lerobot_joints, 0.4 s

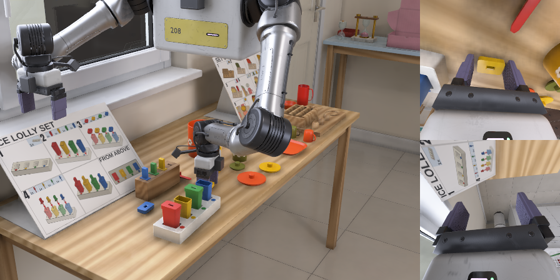R joints 52 32 -47 105 62 -115 54, 512 -188 336, 0 0 -100, 0 100 0, 94. L joints 47 16 -132 117 26 -76 -136, 116 61 20, 0 0 -100, -99 -11 0, 58. Torso joints 419. Base. Camera 1361 731 747, -82 -44 -38, -48 88 1
{"right_j1.pos": 52.4, "right_j2.pos": 32.4, "right_j3.pos": -47.0, "right_j4.pos": 104.9, "right_j5.pos": 62.3, "right_j6.pos": -115.1, "right_j7.pos": 54.2, "right_grip.pos": 100, "left_j1.pos": 46.9, "left_j2.pos": 15.6, "left_j3.pos": -131.6, "left_j4.pos": 117.3, "left_j5.pos": 25.8, "left_j6.pos": -75.6, "left_j7.pos": -135.6, "left_grip.pos": 62, "t1.pos": 419.5, "forward.pos": 0.0, "left.pos": 0.0, "turn_left.pos": 0.0}

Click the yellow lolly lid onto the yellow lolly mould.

{"right_j1.pos": 52.4, "right_j2.pos": 32.4, "right_j3.pos": -47.0, "right_j4.pos": 104.9, "right_j5.pos": 62.3, "right_j6.pos": -115.1, "right_j7.pos": 54.2, "right_grip.pos": 100, "left_j1.pos": 46.6, "left_j2.pos": 15.4, "left_j3.pos": -131.7, "left_j4.pos": 116.6, "left_j5.pos": 25.6, "left_j6.pos": -75.1, "left_j7.pos": -135.6, "left_grip.pos": 36, "t1.pos": 419.5, "forward.pos": -0.1, "left.pos": 0.0, "turn_left.pos": 0.0}
